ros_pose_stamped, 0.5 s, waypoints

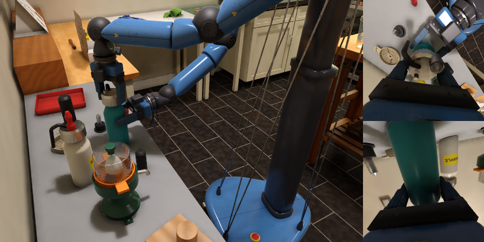R 645 -26 112, 95 31 -9, -31 95 0, 75. L 644 -24 192, 0 0 -100, -77 64 0, 69. Base. Camera 635 835 640, -22 -80 -55, -96 27 -1
right_pose: {position: {x: 0.6445, y: -0.0256, z: 0.1120}, orientation: {x: -0.117, y: 0.729, z: 0.107, w: 0.666}}
right_gripper: {position: 0.0748}
left_pose: {position: {x: 0.6442, y: -0.0245, z: 0.1920}, orientation: {x: -0.427, y: 0.904, z: 0.000, w: 0.002}}
left_gripper: {position: 0.0694}
base: {forward: 0.0000, left: 0.0000, turn_left: 0.000}

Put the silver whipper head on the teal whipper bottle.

right_pose: {position: {x: 0.6445, y: -0.0255, z: 0.1117}, orientation: {x: -0.119, y: 0.729, z: 0.107, w: 0.665}}
right_gripper: {position: 0.0647}
left_pose: {position: {x: 0.6443, y: -0.0262, z: 0.1898}, orientation: {x: 0.086, y: 0.996, z: -0.001, w: 0.002}}
left_gripper: {position: 0.0594}
base: {forward: 0.0000, left: -0.0001, turn_left: 0.000}
